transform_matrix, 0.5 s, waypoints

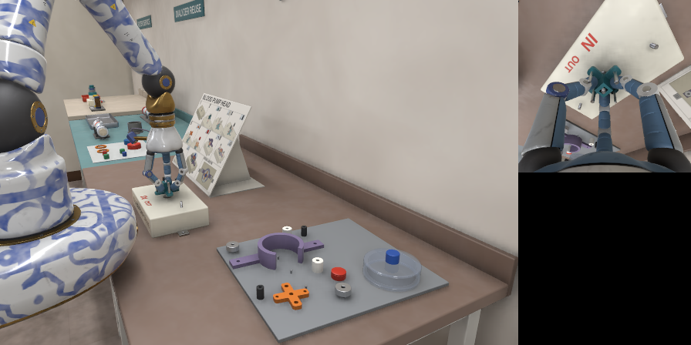R 347 237 82, 0 0 -100, 97 26 0, 19, tips 0 -20 146, 16 9 146, -12 7 146. Base. Camera 135 -679 411, 43 85 -31, 89 -46 -2
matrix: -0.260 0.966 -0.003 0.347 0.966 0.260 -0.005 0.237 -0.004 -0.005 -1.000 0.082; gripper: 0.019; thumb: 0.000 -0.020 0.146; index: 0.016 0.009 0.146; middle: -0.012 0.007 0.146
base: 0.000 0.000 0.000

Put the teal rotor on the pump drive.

matrix: -0.260 0.966 -0.002 0.347 0.966 0.260 -0.003 0.237 -0.002 -0.003 -1.000 0.072; gripper: 0.018; thumb: 0.000 -0.021 0.146; index: 0.017 0.009 0.146; middle: -0.013 0.007 0.146
